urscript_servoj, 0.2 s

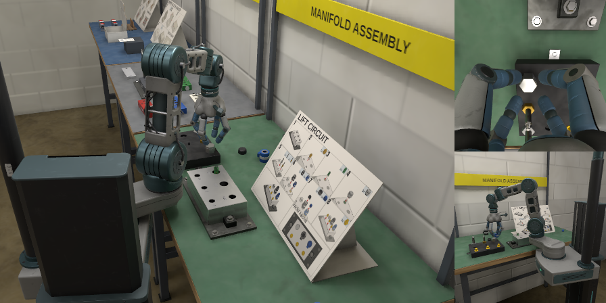R joints 63 -36 3 111 0 66 -88, 423 -295 1002, -1 0 -100, 48 88 0, 42, tips 0 -30 158, 30 0 158, 0 30 157, -31 0 158. Torso joints 577. Base. Camera -922 -248 1701, 87 -7 -49, -7 -100 1
servoj([1.1081, -0.6361, 0.0516, 1.9457, -0.0024, 1.1525, -1.5431])
rq_move(188)
set_thumb([0.000, -0.030, 0.158])
set_index([0.030, 0.000, 0.158])
set_middle([0.000, 0.030, 0.157])
set_ring([-0.031, 0.000, 0.158])
set_torso([0.577])
set_base([0.000, 0.000, 0.0000])

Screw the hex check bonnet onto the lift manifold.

servoj([1.0903, -0.6304, 0.0818, 1.9363, -0.0016, 1.1221, -1.5237])
set_thumb([0.000, -0.031, 0.158])
set_index([0.030, 0.000, 0.157])
set_middle([0.000, 0.031, 0.157])
set_ring([-0.030, 0.000, 0.158])
set_base([0.000, 0.000, 0.0002])
